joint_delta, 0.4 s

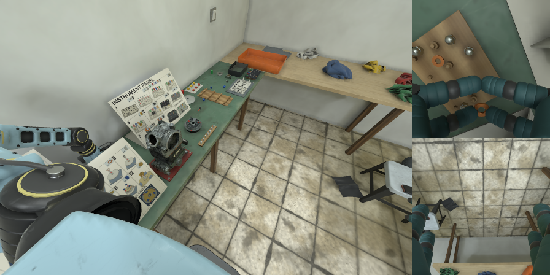R joints -13 92 31 128 90 -87 -51, 419 -340 1138, 34 0 -94, 0 100 0, 112, tips 19 -66 131, 19 66 131, -19 66 131, -19 -66 131. L joints 59 111 -109 92 109 -40 32, 189 617 847, 6 -3 -100, -45 -89 0, 0, tips 19 7 108, 19 -7 108, -19 -11 109, -19 12 109. Torso joints 769. Base. Head 31 49. Camera 118 42 1467, 56 34 -75, 52 -85 0

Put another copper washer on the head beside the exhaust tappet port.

R500499500500500500500500t500500500i500500500m500500500r500500500 L496538588546467414489500t500500500i500501499m500502499r500498499
